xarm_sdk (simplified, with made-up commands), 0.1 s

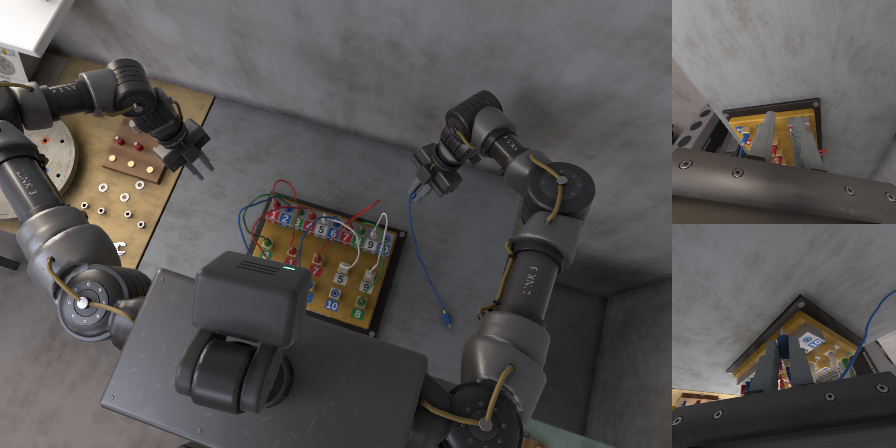R 526 -110 150, -34 28 -90, -63 -77 0, 13. L 414 381 196, -13 -28 -95, 91 -42 0, 21. Base. Camera 83 -101 1238, 27 13 -95, 31 -95 -4
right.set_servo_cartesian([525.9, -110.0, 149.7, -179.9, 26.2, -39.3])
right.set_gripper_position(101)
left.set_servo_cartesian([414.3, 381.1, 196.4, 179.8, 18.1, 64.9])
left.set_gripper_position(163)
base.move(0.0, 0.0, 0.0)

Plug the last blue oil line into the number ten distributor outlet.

right.set_servo_cartesian([482.8, -100.6, 140.5, -179.9, 35.5, -42.7])
right.set_gripper_position(0)
left.set_servo_cartesian([414.0, 380.1, 196.9, 179.8, 18.0, 64.9])
